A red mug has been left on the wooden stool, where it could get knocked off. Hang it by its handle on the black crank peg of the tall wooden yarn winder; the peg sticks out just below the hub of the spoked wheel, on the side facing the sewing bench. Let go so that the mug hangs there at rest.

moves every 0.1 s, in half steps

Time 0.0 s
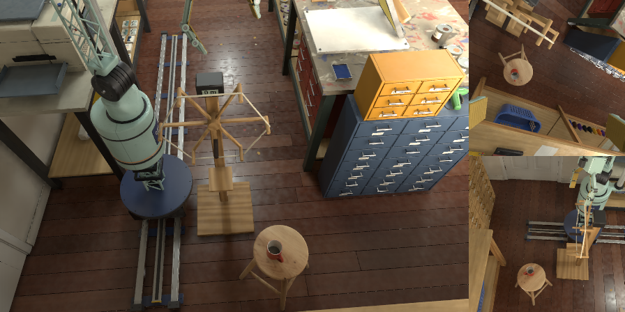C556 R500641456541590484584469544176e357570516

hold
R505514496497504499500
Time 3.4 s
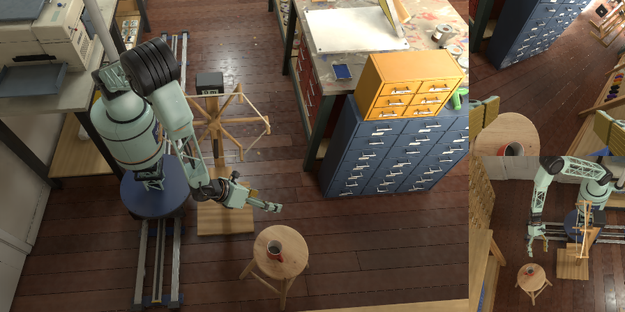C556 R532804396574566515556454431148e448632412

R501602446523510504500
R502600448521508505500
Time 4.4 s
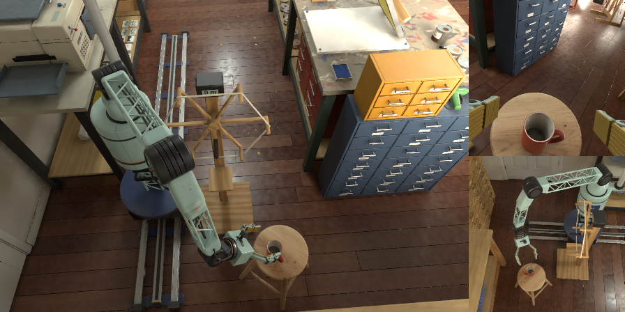C556 R534859371569564534552490415148e452692379

R514600469512504504500
R512590476510504505500
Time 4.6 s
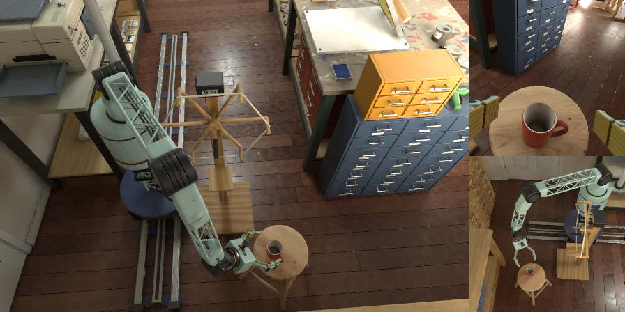C556 R535869368567563538552496415148e453705376

R509572484508504503500
R509554490505504502500
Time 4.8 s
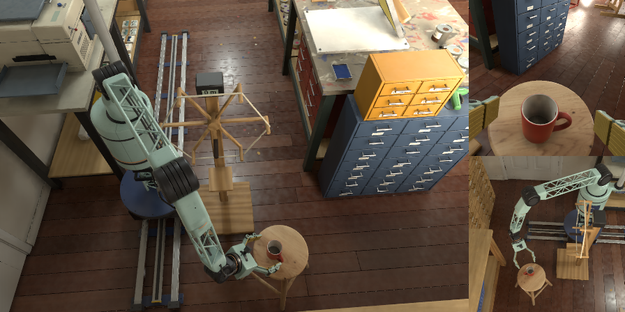C556 R536877367566563541552500415148e453715375

R506530493
R504512499
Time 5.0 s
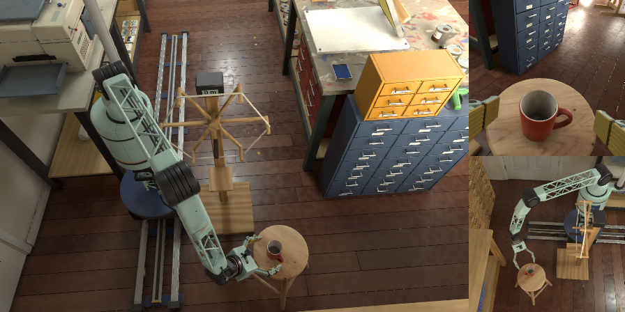C556 R536879366566563541552501415148e453720374

hold
hold
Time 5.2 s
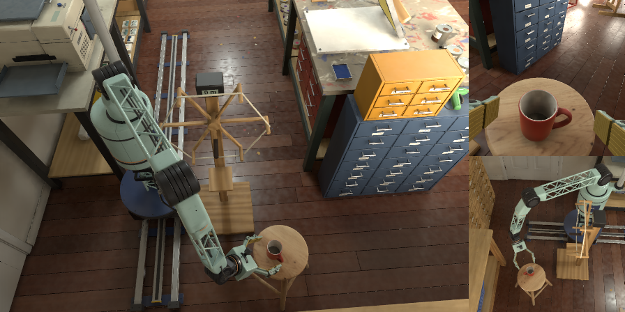C556 R537879366567563540551500414148e454719375

R502502499
R510516505
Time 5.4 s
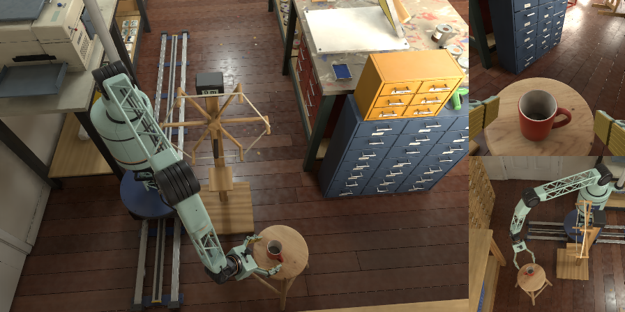C556 R537879366567563540551500414148e454719375

R519536510
R530556516
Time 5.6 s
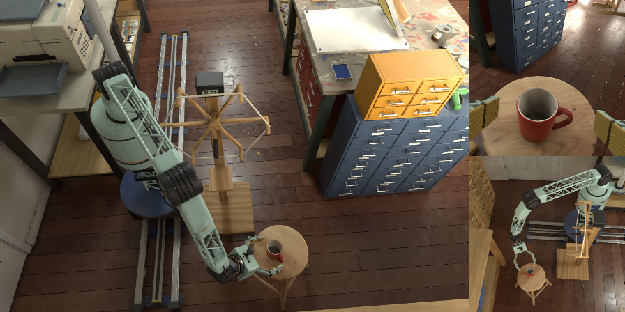C556 R539884368566563540551500414148e455722375

R535564519500500500500
R536566521
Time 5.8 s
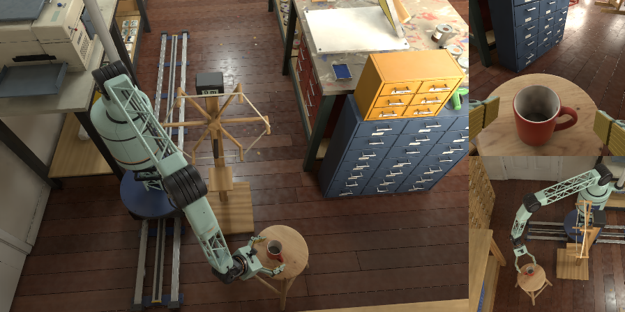C556 R543891370566563541552501415148e458730377

R532560518497500499484
R527548513
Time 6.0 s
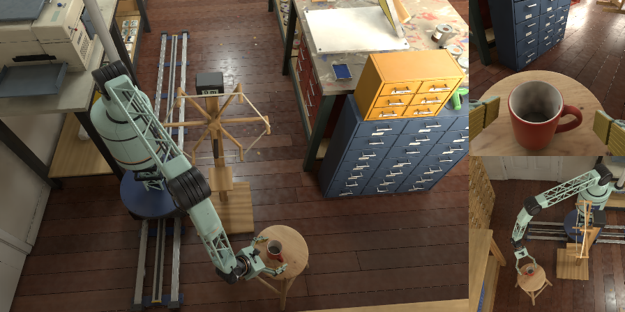C556 R546897371566563541553501415141e460737378

R519534510
R510518505
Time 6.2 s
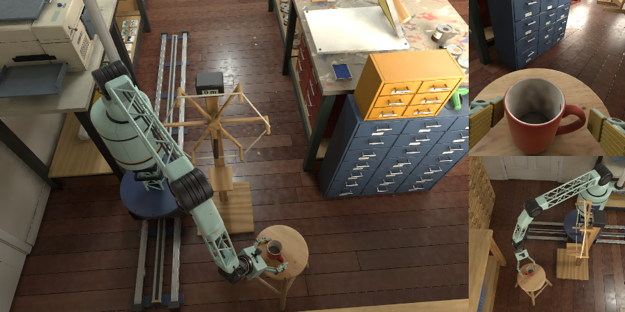C556 R548900372566563541553500415132e462741380

hold
hold
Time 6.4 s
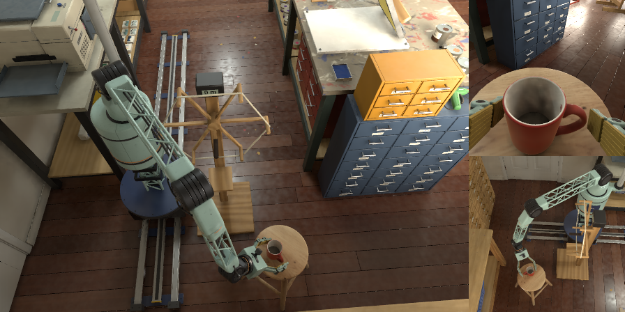C556 R548901373566563540552500415132e462741380

R500498500500500500468
R500500500500500500500
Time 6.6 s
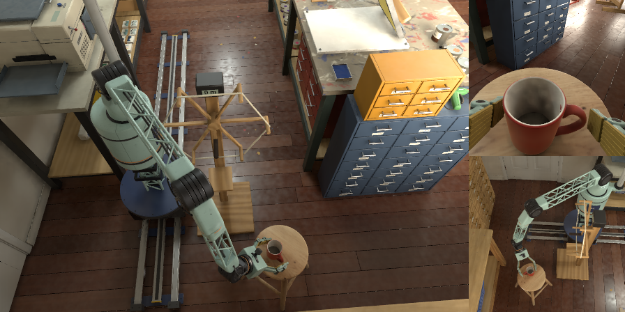C556 R548901373566563541552500415132e462741380

hold
hold
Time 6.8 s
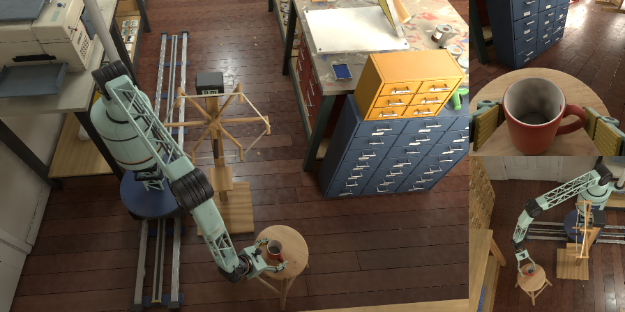C556 R548901373566563540552500415114e462741380

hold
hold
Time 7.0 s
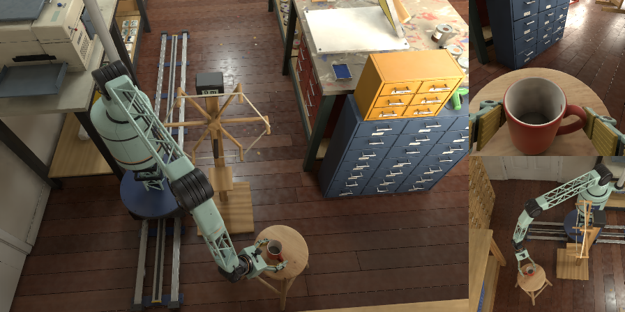C556 R548901373566563540552500415113e462741380

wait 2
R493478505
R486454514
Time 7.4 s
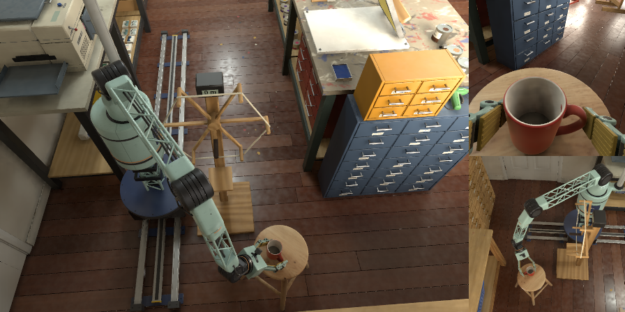C556 R548900373567563540552500415113e462740380

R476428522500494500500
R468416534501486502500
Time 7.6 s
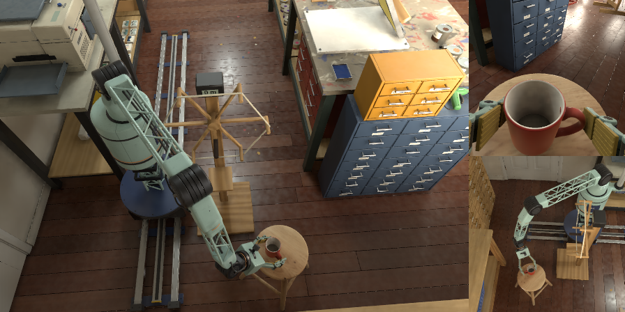C556 R546893375567563539552498414115e462731380

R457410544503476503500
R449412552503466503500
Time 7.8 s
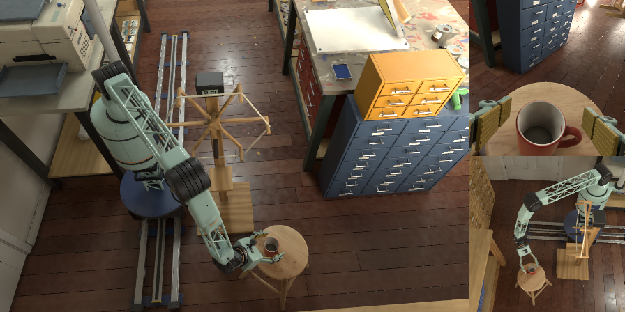C556 R542886378566563541555498416115e461720379

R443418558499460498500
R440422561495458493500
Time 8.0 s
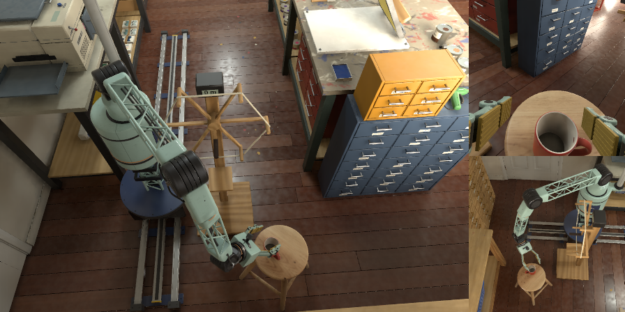C556 R535875385559564549566496425115e460711380

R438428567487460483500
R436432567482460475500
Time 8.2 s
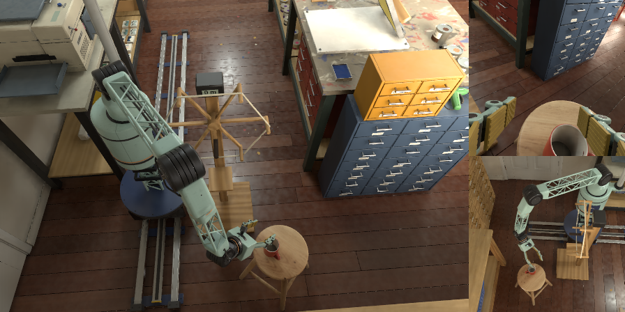C556 R530869390557564552573491432102e458702380

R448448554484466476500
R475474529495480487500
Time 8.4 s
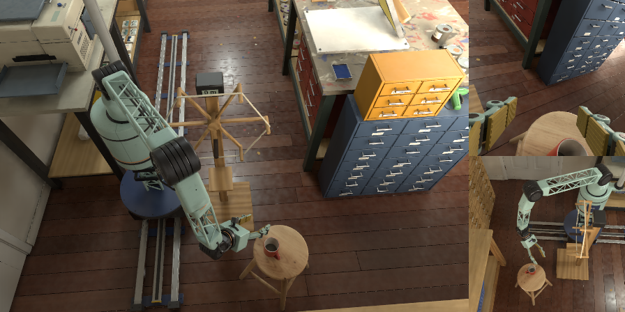C556 R523862397557563553579478443100e456695381

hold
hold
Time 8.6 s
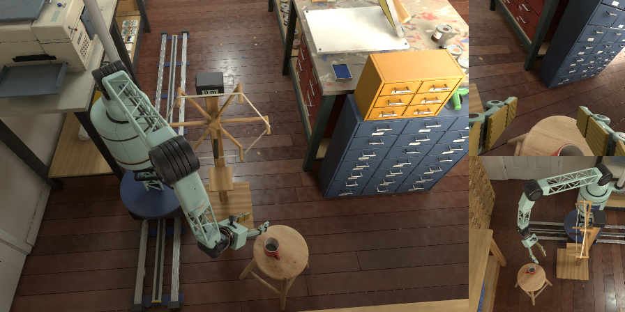C556 R522861399556562555581474447100e456695380

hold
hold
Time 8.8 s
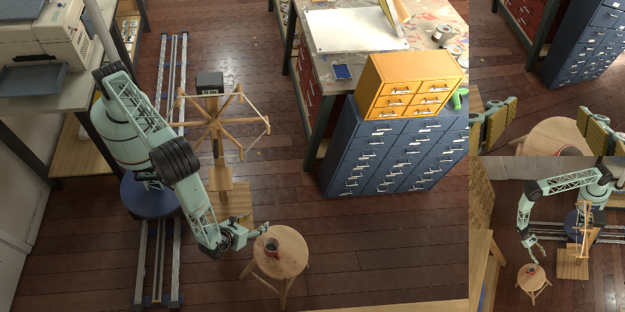C556 R522861399556562556581475447100e456696380

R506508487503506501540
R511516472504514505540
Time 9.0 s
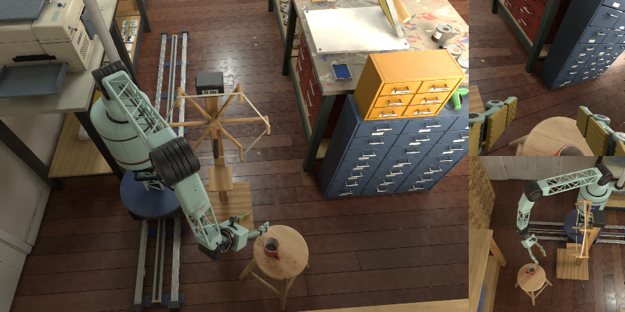C556 R522861398556561556581475446100e456696380

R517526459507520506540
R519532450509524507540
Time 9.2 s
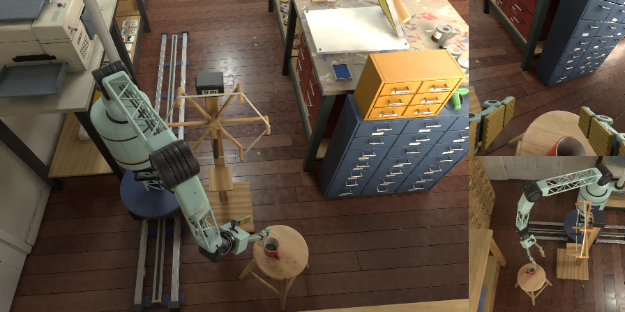C556 R524864394558562553577479440113e455699379

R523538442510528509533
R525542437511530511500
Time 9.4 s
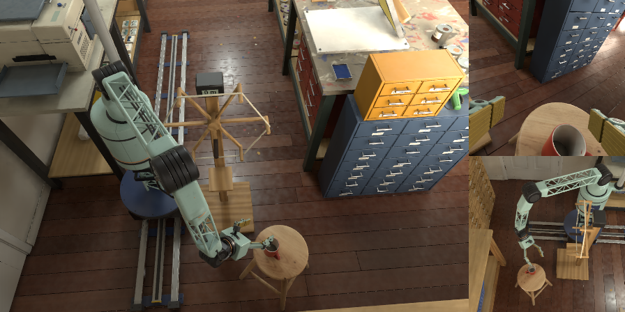C556 R526868388560561551572485433141e454704377

R527540436510532509500
R525542437510532509500
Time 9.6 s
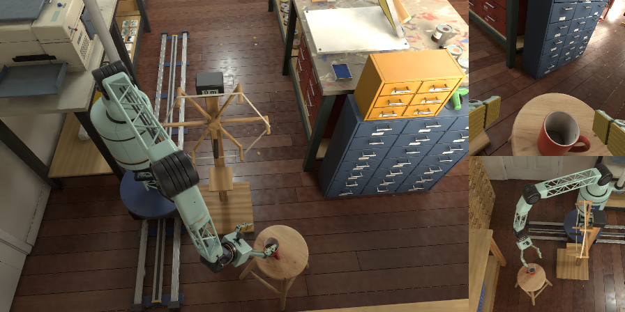C556 R528871383562562549567490427146e454709376

R524536444507528508500
R520532452505524507500
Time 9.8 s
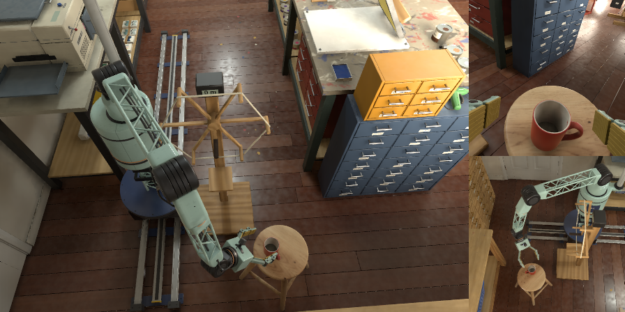C556 R531876375565562544559497419146e453714375

R514522463502520506500
R509516473501516504500
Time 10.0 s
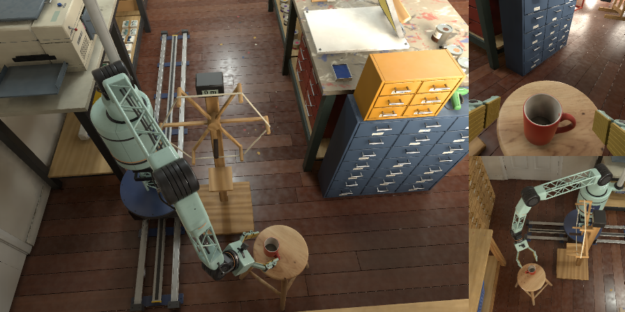C556 R533879371566562542553500415146e453717375

hold
R502502495
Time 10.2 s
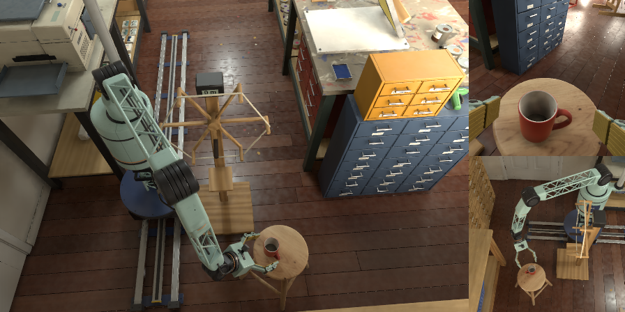C556 R534880370567563540551501414146e453718374

hold
hold
